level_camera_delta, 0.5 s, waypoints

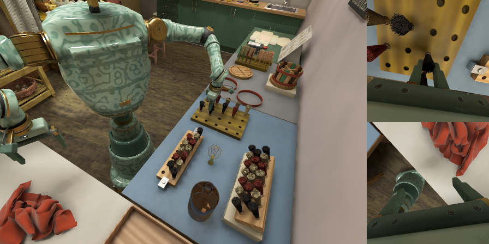R -446 503 315, 1 100 0, -82 0 -58, 110. L 204 622 736, 0 100 0, -48 0 -88, 24. Base. Camera 710, 5 72 69, 100 -6 0

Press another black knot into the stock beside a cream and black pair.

R500500500 L495427493500500500476 B500500500
